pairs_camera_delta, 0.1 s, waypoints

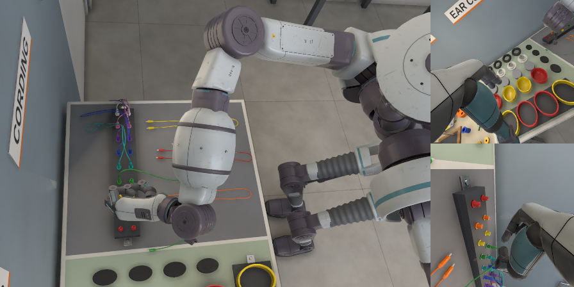R -241 113 1028, -39 -48 79, -92 21 -32, 2, tips 24 42 133, 27 75 135, 9 54 89. L 218 433 757, -19 45 87, 98 -1 22, 119, tips 21 14 152, 30 -130 154, 6 -130 154. Base. Camera 1068, 19 -45 -87

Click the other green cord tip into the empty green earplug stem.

R: position x=+17 y=+24 z=-3 rotation rx=-15.7 ry=+8.1 rz=+10.4 grip=+1 thumb thumb_x=+0 thumb_y=+0 thumb_z=+0 index index_x=+0 index_y=+0 index_z=+0 middle middle_x=+0 middle_y=+0 middle_z=+2 | L: position x=-1 y=+0 z=+0 | base forward=+0 left=+0 turn_left=+0.0
